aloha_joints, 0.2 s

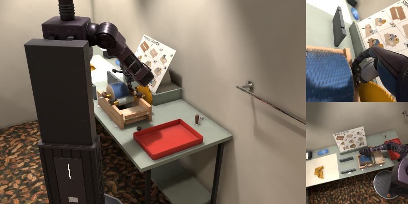R joints 22 33 -40 91 13 -61 46, 517 -185 127, 0 1 -100, 99 -11 0, 16, tips 0 24 103, 20 49 104, 10 56 106, -8 34 48, -18 34 44. Torso joints 865. Base. Camera -1276 -476 963, 88 7 -47, 8 -100 1
[0.387, 0.574, -0.699, 1.581, 0.233, -1.062, 0.810, 0.20, 0.000, 0.024, 0.103, 0.020, 0.049, 0.104, 0.010, 0.056, 0.106, -0.008, 0.034, 0.048, -0.018, 0.034, 0.044, 0.865, 0.000, 0.000, 0.000]

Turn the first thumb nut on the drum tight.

[0.378, 0.531, -0.668, 1.577, 0.144, -1.149, 0.913, 0.01, 0.025, 0.059, 0.086, 0.017, 0.038, 0.099, 0.004, 0.032, 0.094, -0.008, 0.035, 0.047, -0.018, 0.034, 0.043, 0.865, 0.000, 0.000, -0.001]
